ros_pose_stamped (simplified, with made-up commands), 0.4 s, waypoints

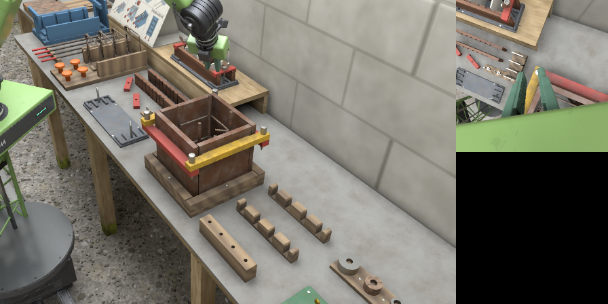R 771 250 285, 1 46 -89, 100 -3 0, 23. Base. Camera 1168 -974 950, -21 77 -61, 95 30 5
pose: {position: {x: 0.7710, y: 0.2499, z: 0.2853}, orientation: {x: -0.696, y: -0.678, z: -0.169, w: 0.166}}
gripper: {position: 0.0226}
base: {forward: 0.0000, left: 0.0000, turn_left: 0.000}

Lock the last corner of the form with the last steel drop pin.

pose: {position: {x: 0.7196, y: 0.2344, z: 0.3078}, orientation: {x: -0.696, y: -0.678, z: -0.169, w: 0.167}}
gripper: {position: 0.0596}
base: {forward: 0.0001, left: 0.0000, turn_left: 0.000}
